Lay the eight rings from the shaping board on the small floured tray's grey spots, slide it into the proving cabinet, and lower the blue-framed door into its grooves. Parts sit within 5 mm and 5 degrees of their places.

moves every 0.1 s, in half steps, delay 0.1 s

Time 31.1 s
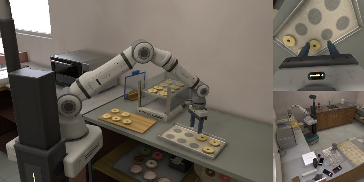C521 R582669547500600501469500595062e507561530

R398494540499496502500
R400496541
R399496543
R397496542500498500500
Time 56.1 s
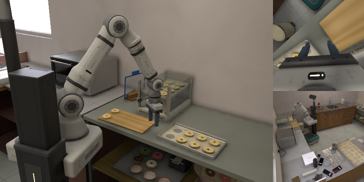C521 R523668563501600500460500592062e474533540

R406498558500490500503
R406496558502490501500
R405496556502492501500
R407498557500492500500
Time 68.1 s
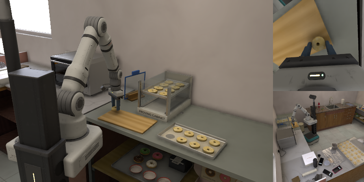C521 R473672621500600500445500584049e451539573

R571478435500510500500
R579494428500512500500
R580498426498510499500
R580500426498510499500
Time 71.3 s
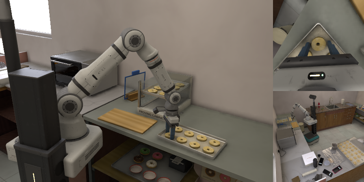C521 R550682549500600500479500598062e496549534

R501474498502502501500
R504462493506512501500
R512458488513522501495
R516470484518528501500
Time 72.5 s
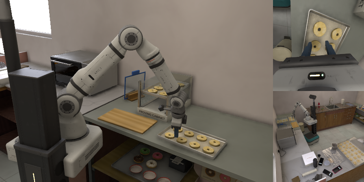C521 R559672541511594531532467589044e495544519

R523498481518532492500
R521498480518532489500
R521498480516530488496
R515498486511524493500
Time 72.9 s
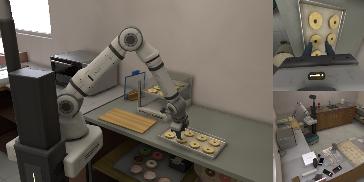C521 R564672536526588539549453573040e495544514

R512500491507516495500
R505500496504508498500
hold
hold
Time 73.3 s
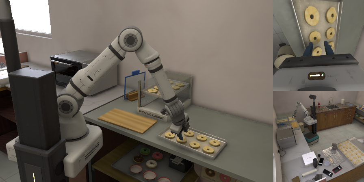C521 R566672534533585540554448566040e495544512

hold
R509500496496498502503
R519502488493494505506
R534506478487490511500
R547506467479488516505
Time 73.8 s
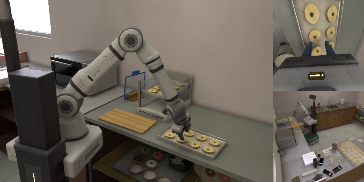C521 R568672533529588538554452569046e497546512

R554506462474486517500
R555506461474484517505
R557506457472484516500
R558506455470484515505
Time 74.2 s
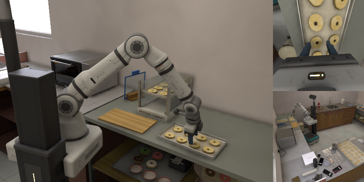C521 R580673524514596524550473582056e505555513

R556506459470484515500
R553504461473486514500
R539502469481490510500
R524500482486494504500
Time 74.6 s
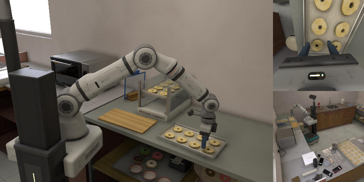C521 R592674516501600504543495590061e513567514

R511500493493496500500
R504500498
hold
hold
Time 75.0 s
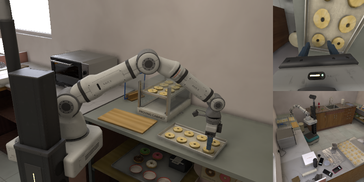C521 R594675514500600500540500591061e514569514

R501508503
R501516503
R501524503
R500526500
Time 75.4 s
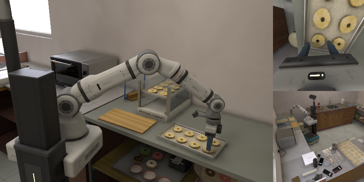C521 R594676514501600500541500591061e514570514

R500524500
R500518500
R500510500
R500504500
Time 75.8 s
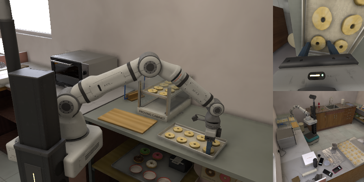C521 R594681514501600500541500591061e516572514

hold
R500500500499500502487
hold
hold
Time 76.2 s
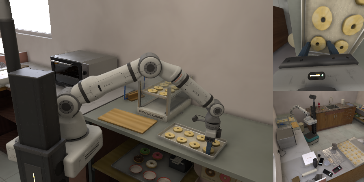C521 R594682514500600500541500591057e516573514

hold
hold
hold
R500494500
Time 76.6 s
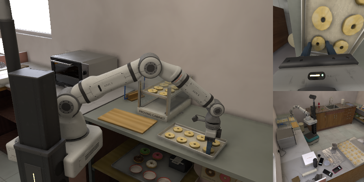C521 R594682514500600500541500591049e516573514

R500488500500498500500
R498486499500488500500
R497490498500478500500
R497494498502470501500
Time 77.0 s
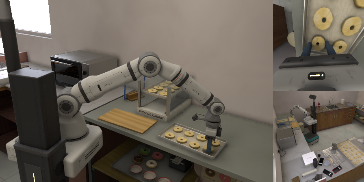C521 R594680514500600500535500594049e515572514

R497500498502468501500
R497506498501474498500
R498512499501486498500
R500512500500494500513
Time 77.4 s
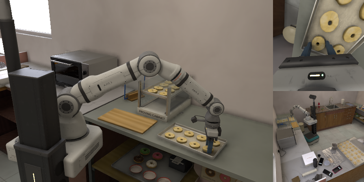C521 R593681514500600501515499599049e515572514

hold
hold
hold
hold
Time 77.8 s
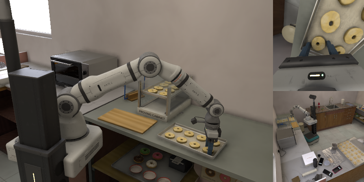C521 R594681514500600500514500599062e516572514

hold
R498494499
R498484499
R495468504503504499500
R484454512508508498500
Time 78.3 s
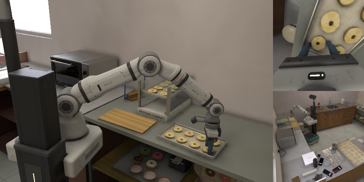C521 R593679514500600501514499599062e514570514

R472456521515514497495
R461476528521522496500
R457492530524524495491
R456498532525524494500
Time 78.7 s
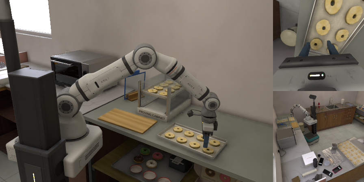C521 R588672518503599510524489596057e509562513

R456498532523524493496
R456500532524526491500
R458498533524526491496
R459498531522524490500
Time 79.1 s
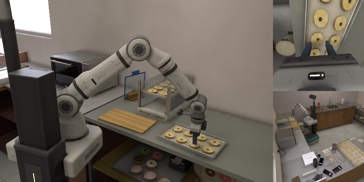C521 R577672526514595528542468585045e501551512

R459498531521524487497
R460498530520524486500
R466498522516520488500
R478498515511514493500
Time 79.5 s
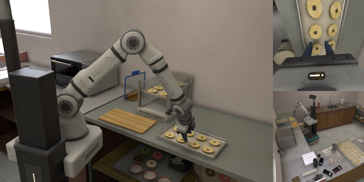C521 R568672532529588538552452571042e496545512

R490498508507508495500
R497500505
hold
hold
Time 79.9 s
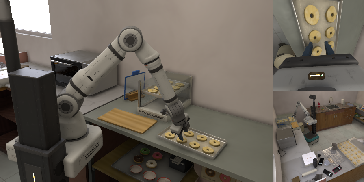C521 R566672534534585540554447566042e495544512

hold
R502500497504500498500
R506500494507500495500
R511502490513500489500
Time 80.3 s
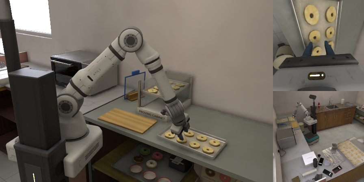C521 R566672534534584542553446565042e495545512

R515504486518500485500
R515510483521500484500
R512516484521500484500
R505516484513502489500
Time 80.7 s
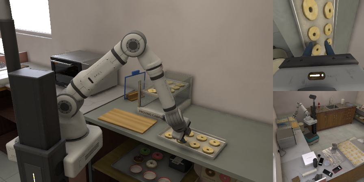C521 R569674531542574553547432557042e499548506

R495510485506502494500
R487504483501500498500
R482502480
R475502471
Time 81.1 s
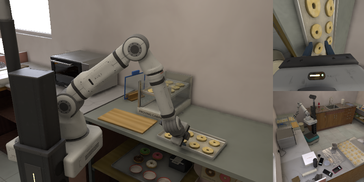C521 R568676527546570555544428554042e501551502

R469500461
R465500457
R463500456
R464500458
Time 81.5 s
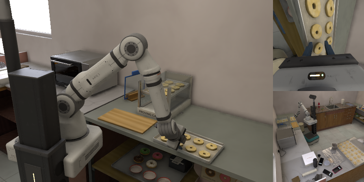C521 R560676517546570555544428554042e497549495

R468500460
R474502469
R483500478
R491492492501500498500
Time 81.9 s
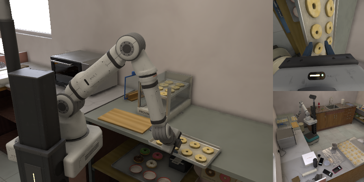C521 R554676510545570555544428554042e495548490

R494484503504500498500
R486474508505502496500
R474472505507506495500
R454486496510512492500
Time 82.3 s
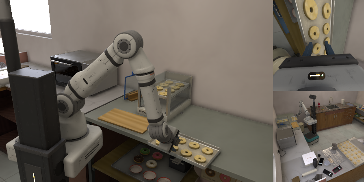C521 R552672511548567557543426551042e493546490

R440506488511516490500
R439526497512520488500
R451538513512522488500
R466542522512520488500
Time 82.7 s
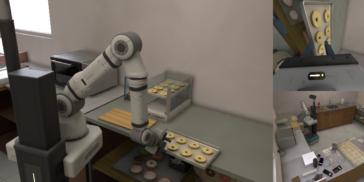C521 R540674511560558555543419539042e491547485

R478540526509518489500
R486530520507514492500
R492518514503508495500
R495508504
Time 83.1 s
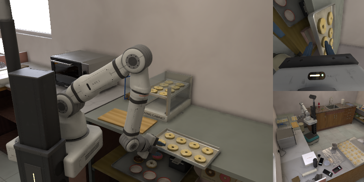C521 R535682515570550550541414529042e501559483

R499502502
hold
hold
R502500501502502497500
R502500504507504492497
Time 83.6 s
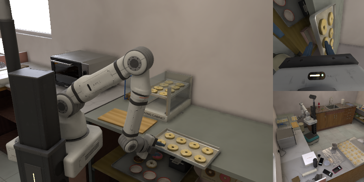C521 R535682516571549550540413529042e503561483

R503500506511504485500
R505498507514506480500
R507498508516508477500
R508498510516510472500
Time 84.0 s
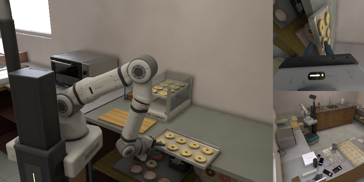C521 R536682517580534550529406518039e509571481

R508498510516510472500
R507498508516510472497
R510498511515508474500
R513498510513508478495
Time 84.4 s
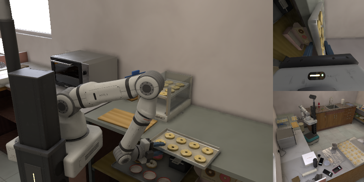C521 R538682519587514547512401506038e515584481

R516498509510506483500
R514498508505502487500
hold
R502500501501500498500
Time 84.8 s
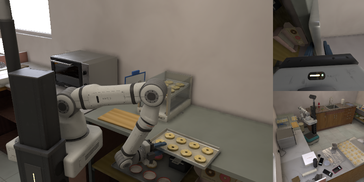C521 R541681521589500545500400500034e519594485

hold
R500500500500500500466
hold
hold
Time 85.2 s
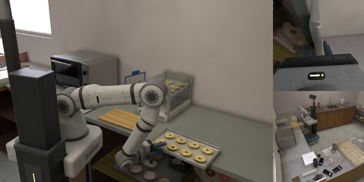C521 R541681521589500545500400500027e519594486

hold
hold
hold
R500496500
R500490500
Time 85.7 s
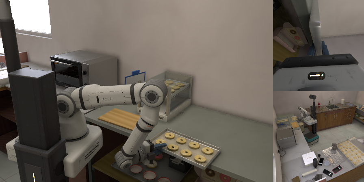C521 R541681521589500545500400500020e519594485

R500480500498500499500
R500472500498500496500
R500470500497500494500
R500478500499498495500
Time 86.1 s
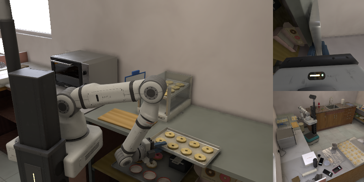C521 R541678521589502545501400502020e518589486

R498486499500496496500
R497490498500496496500
R496492500501494494500
R497494501501494494500
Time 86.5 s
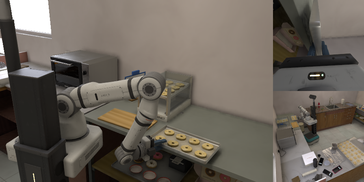C521 R540675521588501548500400503020e516586484

R498494499500494496500
R497494498500496496500
R496494500500496496500
R496494500500494496500
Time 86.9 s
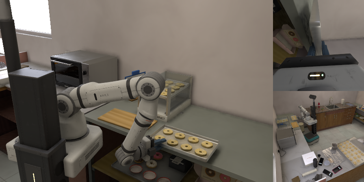C521 R539674521586500551499400503020e515585481

R497492498502494497500
R495492497502494497500
R496494500500494496500
R496494500500494496500
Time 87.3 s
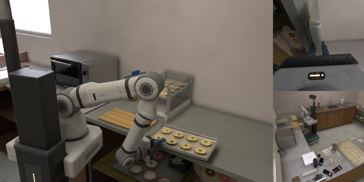C521 R539674521583500555499400502020e514584479

R496494500502494497500
R496494500502494497500
R496494500500494496500
R497494498500494496500
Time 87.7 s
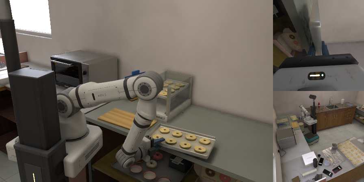C521 R538673521580500560499400502020e512583476

R494492499502494497500
R494492499502494497500
R494494499502494497500
R496494500502494497500
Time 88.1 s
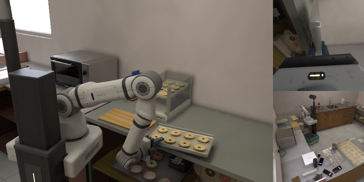C521 R536672520577500563498400502020e511582474

R495494501502494497500
R493494500500494496500
R494494499500494496500
R494492499502492497500
